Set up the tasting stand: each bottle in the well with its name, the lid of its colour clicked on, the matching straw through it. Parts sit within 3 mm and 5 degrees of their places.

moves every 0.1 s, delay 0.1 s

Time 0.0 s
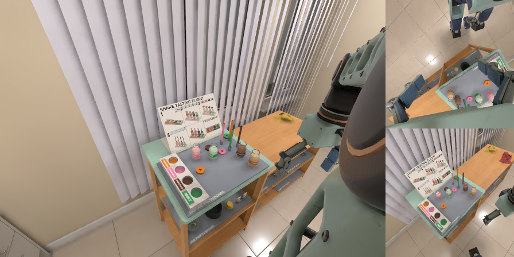C535 R576592327500600500401500484138e524505258

hold
B500499501
B501497502
B502493504
B502489506
B503485508
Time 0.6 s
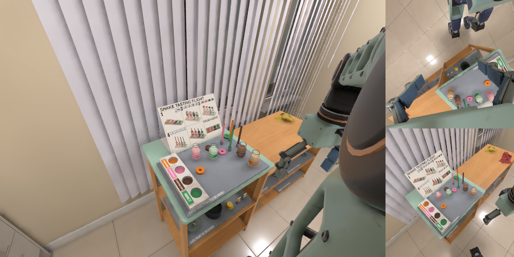C535 R576592327500600500401500484138e524505258

B504482509
B505479511
B506477513
B506474515
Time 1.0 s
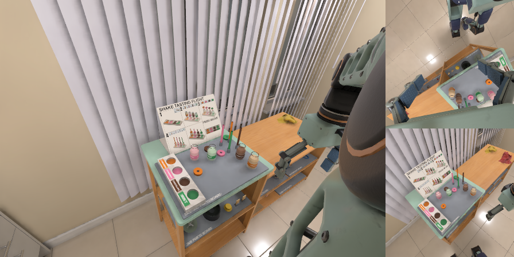C535 R576592327500600500401500484138e524505258

B507471516
B508469518
B508467519
B508465520
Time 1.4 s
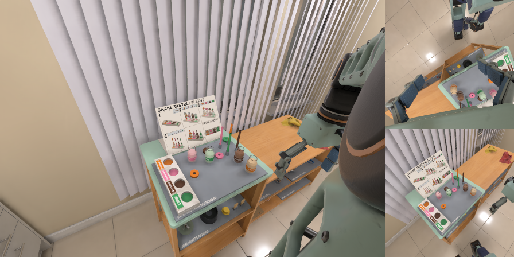C535 R576592327500600500401500484138e524505258

B509464520
B509463521
B509462521
B509462521
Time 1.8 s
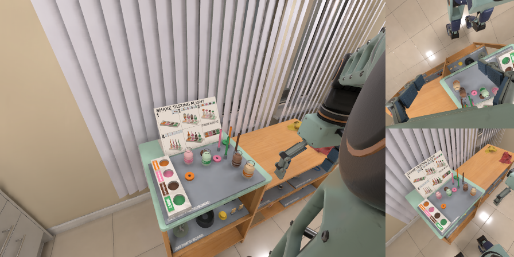C535 R576592327500600500401500484138e524505258

B510462521
B510461522
B509462521
B509463521
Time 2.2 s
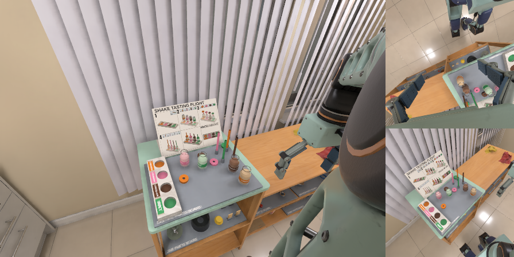C535 R576592327500600500401500484138e524505258

B509465520
B508466519
B507468518
B507470517
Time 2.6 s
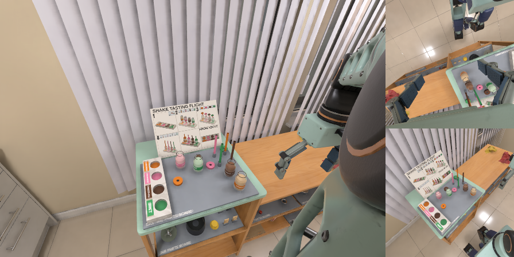C535 R576592327500600500401500484138e524505258

B507472515
B506474514
B505478513
B505481511
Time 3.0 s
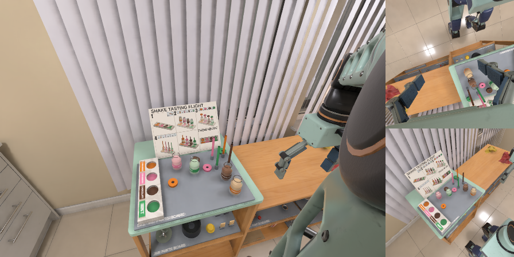C535 R576592327500600500401500484138e524505258

B504484509
B503487507
B502490506
B501493504
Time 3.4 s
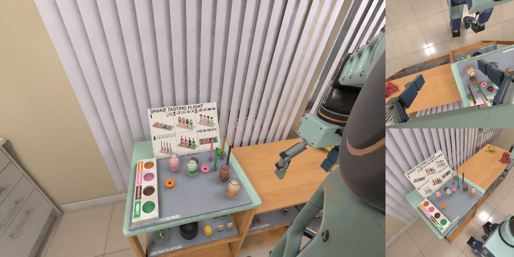C535 R576592327500600500401500484138e525505258

hold
hold
hold
hold
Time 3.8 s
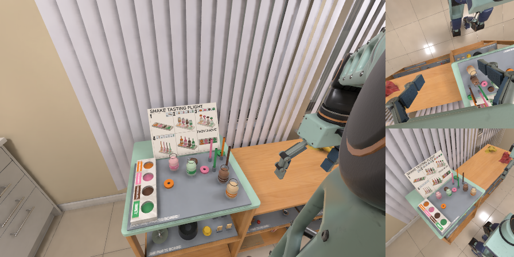C535 R576592327500600500401500484138e524505258

hold
R494501505500500500460
R487504513500500500460
R479511522500500500460
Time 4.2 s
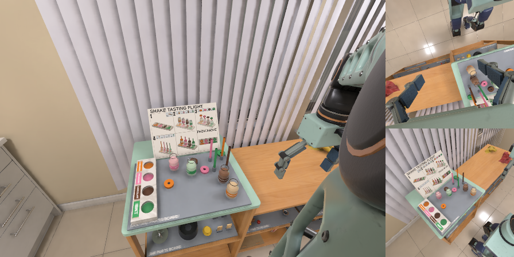C535 R574592328500600500401500484132e524505259

R472518530500500500460
R469522533500500500460
R469524533500500500500
R470527531
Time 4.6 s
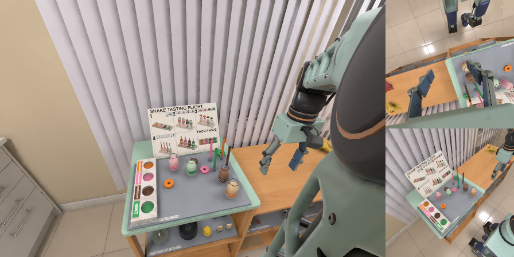C535 R564599339500600500401500484084e527505264

R472529529
R473532528
R476535526
R480538522
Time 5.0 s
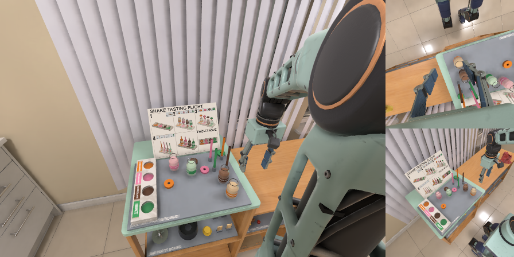C535 R551612352500600499401500484073e531506275

R482542519
R487541513
R493537508
R497528504
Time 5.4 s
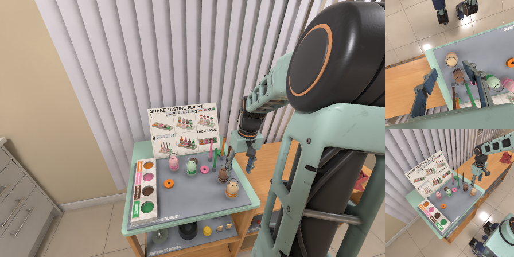C535 R543629360500600499401500484073e535510289

R499518502
R500508500
hold
hold
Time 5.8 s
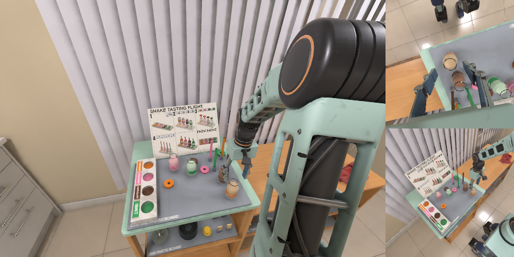C535 R542638361500600499401500484073e536512294

hold
R499512498
R499526497
R499538498
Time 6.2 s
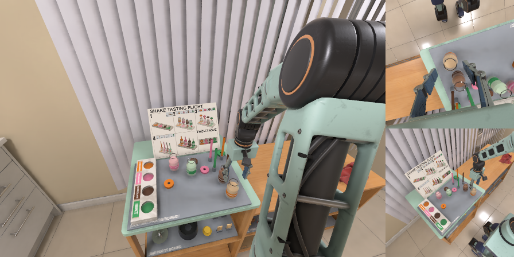C535 R542639361500600500401500484073e537512295

R499541499500500500487
R500534499
R500522500
R500511500
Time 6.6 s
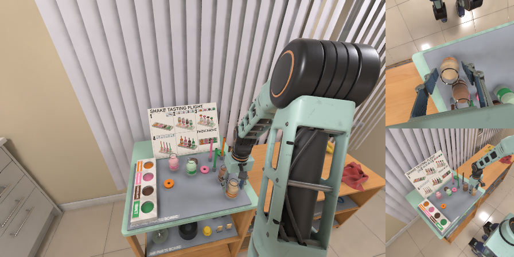C535 R542656360500600499401499485063e539518305

hold
hold
R500499500500500500480
hold
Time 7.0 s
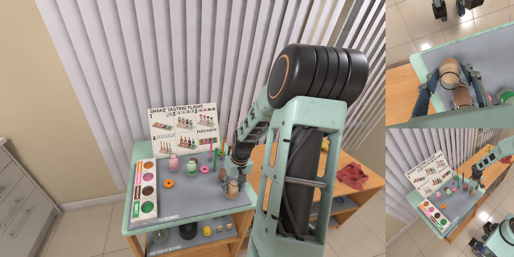C535 R542658360500600500401500485060e539519307

hold
hold
hold
hold
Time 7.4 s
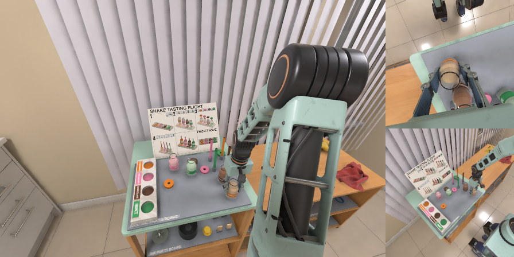C535 R542658360500600500401500485050e539519307

R500499500
R500491500
R500482500
R500475500
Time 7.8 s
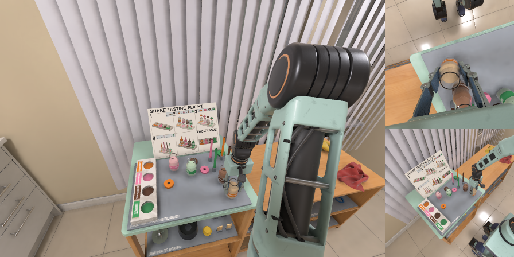C535 R542656360500600500401500485050e539517304

R500473500
R500482500
R500493500
hold
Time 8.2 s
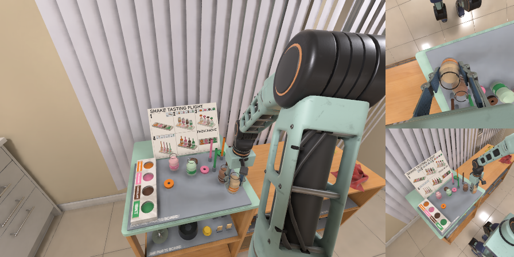C535 R542647360500600500401500484050e538514300

hold
R487495501
R472491503
R458491505
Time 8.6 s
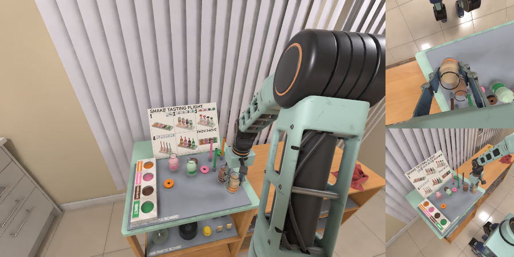C535 R540647360499600500401499485050e537514299

R450494508
R447496511
R447498512e487505511
R447498513
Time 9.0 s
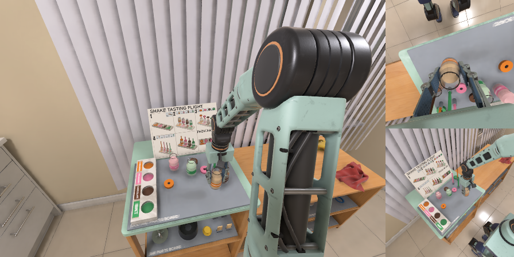C535 R520644363500600499401500484050e529514301

R449498514
R448499516
R448500517
R450500519
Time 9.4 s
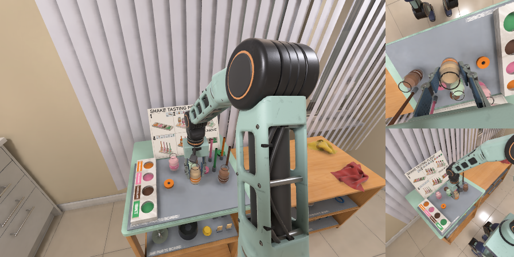C535 R497643370500600499401500485050e522518307

R450500520
R450501521
R451501523
R452502524
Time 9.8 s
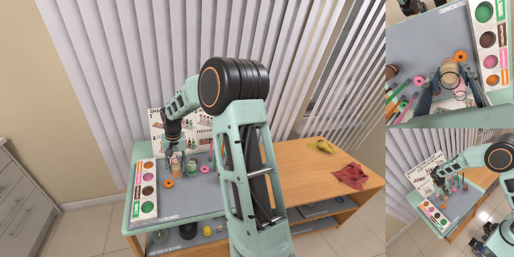C535 R475644378500600499401500484050e512525316

R453502525
R454503526
R455504527
R458506527
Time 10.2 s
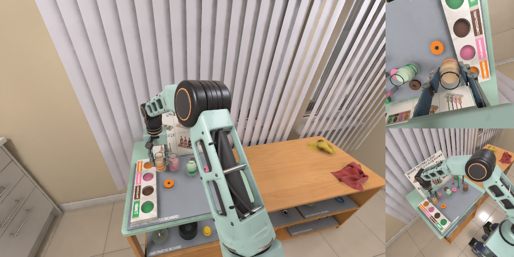C535 R454645389500600498401500484050e501538326

R465506525
R475506518
R485506511
R493503506
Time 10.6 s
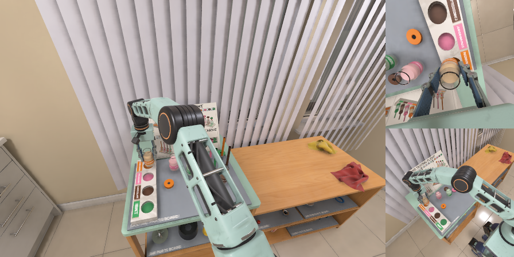C535 R439648399500600498401500484050e490555332

hold
hold
hold
R500503498
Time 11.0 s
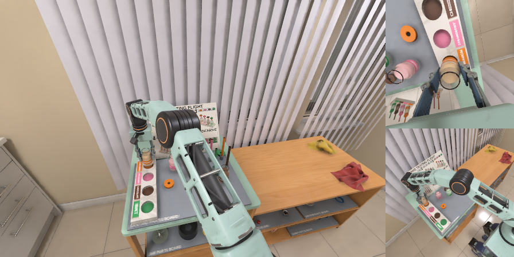C535 R437649401499600499401499484050e488557333

R500507497500501500500
R500508498
R500507499
R500507500
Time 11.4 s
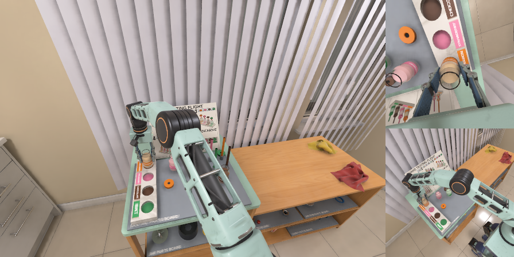C535 R437651400499600499401499485050e488557333

R500507500
R501505499
R501503499
hold
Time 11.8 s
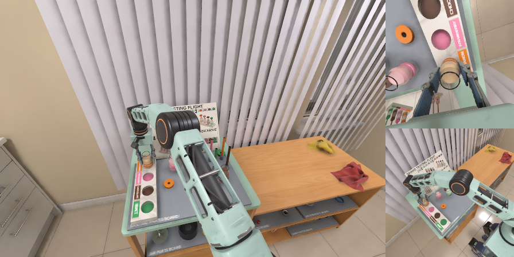C535 R437654400499600499401499485050e488558333

hold
R500501499499500499518
hold
hold
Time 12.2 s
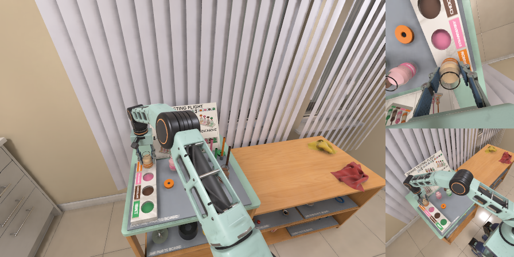C535 R437655400500600499401500485054e488559334

hold
hold
hold
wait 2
R501487499
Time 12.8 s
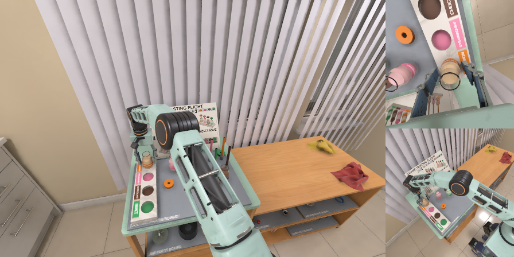C535 R437655400500600499401500485068e488559334

R501473499
R503460499
R508456500500500500506
R524466501
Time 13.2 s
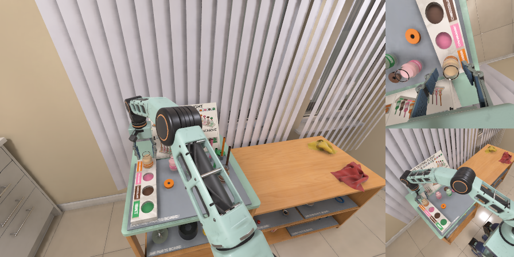C535 R439639400500600499401500485069e490551331

R541481501
R551491502
R552496503e534478496
R547502502500500500500
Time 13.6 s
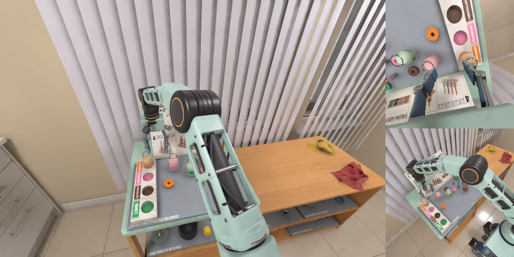C535 R459634401500600499401499485074e503540329

R540506502
R528508501
R515509500
R505506500
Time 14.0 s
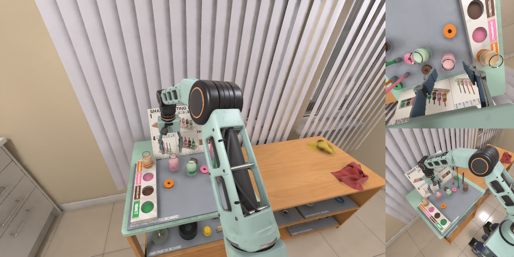C535 R471637401499600499401499485074e509537328

hold
hold
hold
R500512500
R501527500
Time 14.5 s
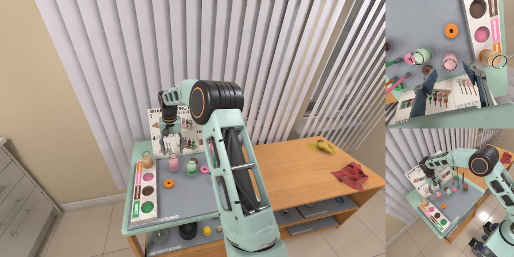C535 R472638401500600500401500485074e509538329

R500539500
R500542500500500500487
R500535499
R500523499
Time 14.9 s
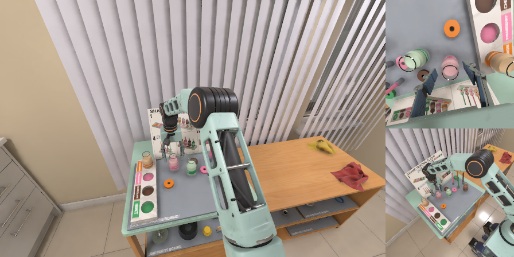C535 R472654401500600499401500485071e508544333

R500511500
hold
hold
R500499499500499500480
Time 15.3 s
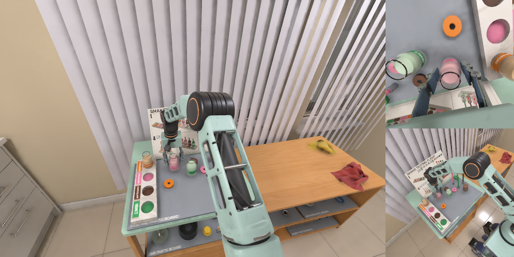C535 R472659401500600499401500485061e508546334

hold
R500500500
hold
hold
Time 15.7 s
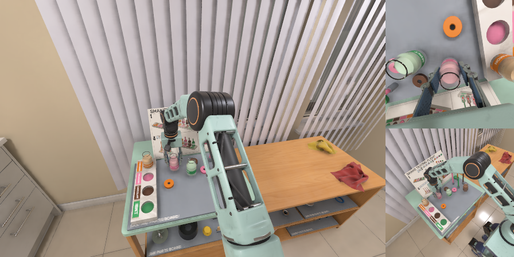C535 R472659401500600499401500484050e508545334

hold
R500499500
R500492500
R500483500
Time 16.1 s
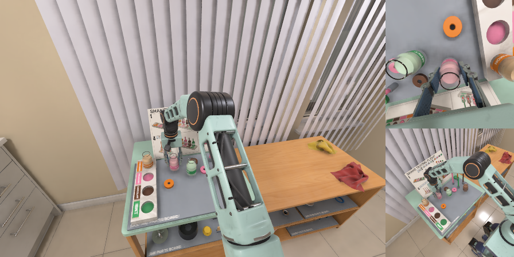C535 R472659401500600499401500484050e508545334

R500474500
R500472501
R500481500
hold
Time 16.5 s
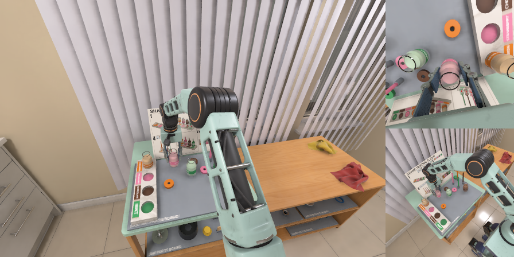C535 R472648401500600500401500484050e509541331

hold
hold
R492494494
R482489486
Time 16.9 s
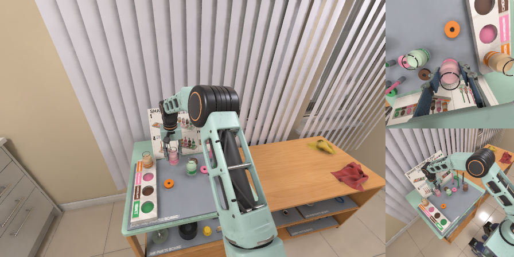C535 R472647400500600499401500484050e508540330

R470489479
R462494475
R458499472
R459501474
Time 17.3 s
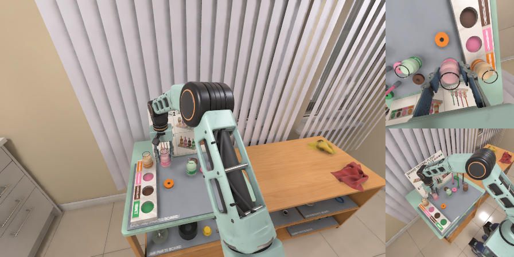C535 R458644391500600499401500484050e501537325

R463505476
R469509479
R480510486
R489508493
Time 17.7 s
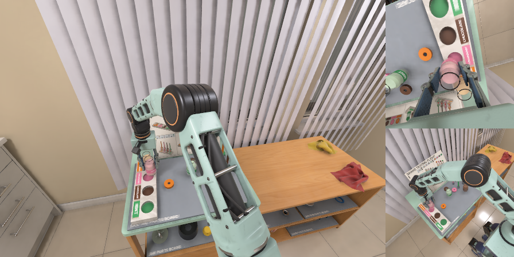C535 R444647382500600499401500484050e495537323

R496505498499500501500
hold
hold
hold
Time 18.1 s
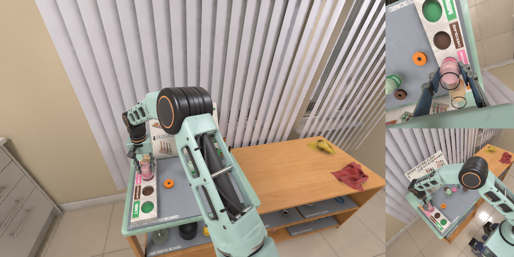C535 R441649380500600498401499484050e493539323

R500503499
R501506499
R501508500
R500507500
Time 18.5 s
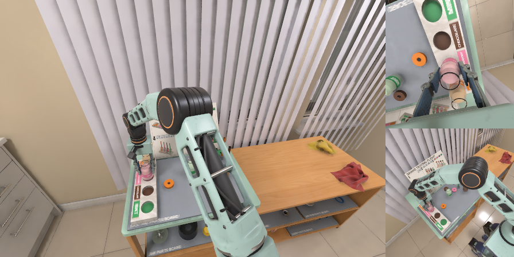C535 R441651380500600498401499484050e493539323

R500507500
R500507500
R501506499
R501506498
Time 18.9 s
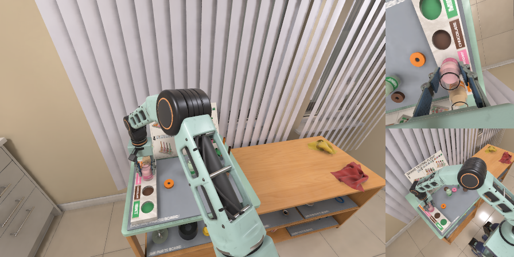C535 R441653380499600499401499484050e493540325

hold
hold
hold
R500501498501500500500
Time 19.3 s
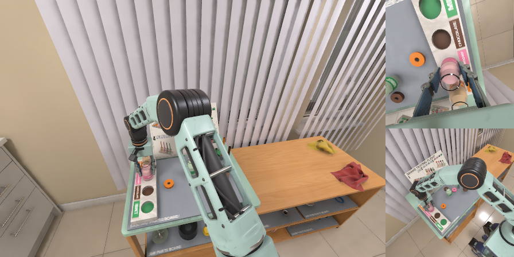C535 R441653381499600499401499484050e493540324

R500498498502500500500
R499498499
hold
R500501500
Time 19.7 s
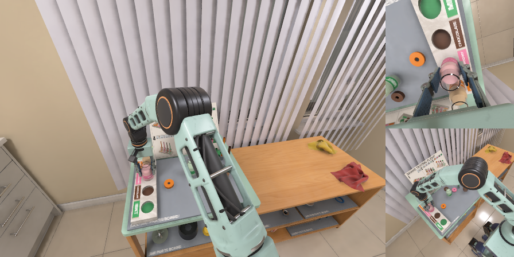C535 R441653380499600501401499484050e493539323

R500502500
R500503499
R500504499
hold
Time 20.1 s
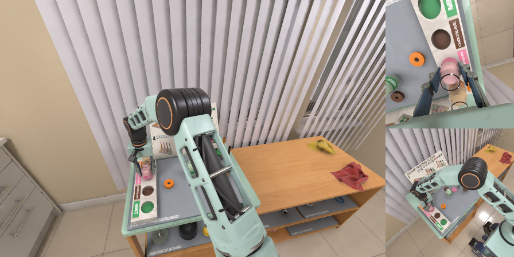C535 R441653380499600501401499484050e492540324

hold
R500500500501500500500
R500496500502500500500
hold
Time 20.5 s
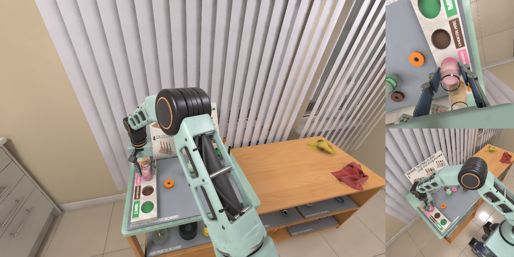C535 R441653380499600502401499484050e493539323

R500498501
R500503500
R500504500e503502503
R500503500501500500500
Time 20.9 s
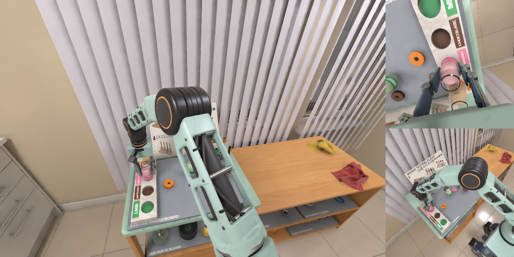C535 R441654380499600503401500484050e493539323

R500502501
hold
hold
hold
R500500500500500501518
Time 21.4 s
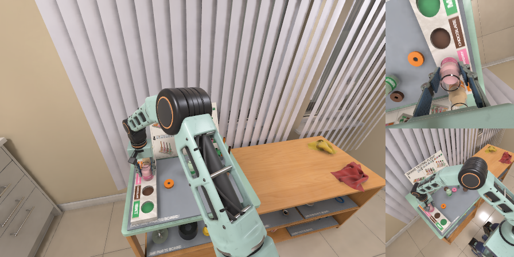C535 R441654380499600503401500484050e493539323

hold
hold
hold
hold
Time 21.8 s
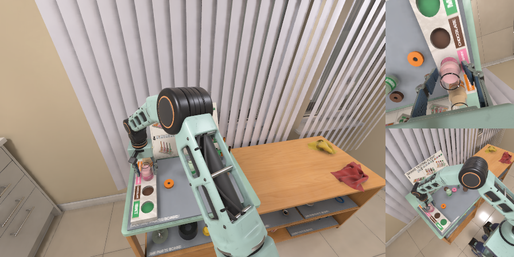C535 R441654381498600503401499484068e493539323

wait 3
R500487500
R501472500
R502460500
R507457501500500499506
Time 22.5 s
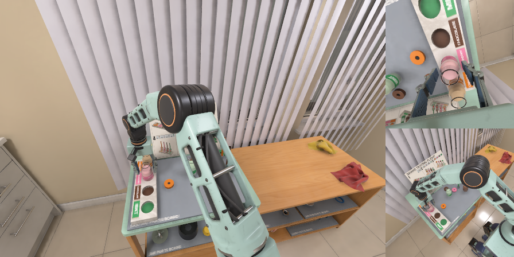C535 R441649381498600504401499484068e495536322

R523467505499500499500
R540481509
R549492512498500500500
R550495512
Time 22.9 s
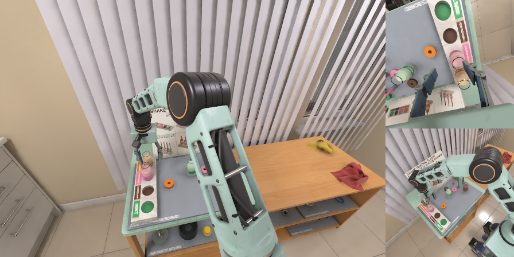C535 R451635383499600503401499484074e501529317

R550497511
R550499511499500499500
R549501511498500499500
R549503511
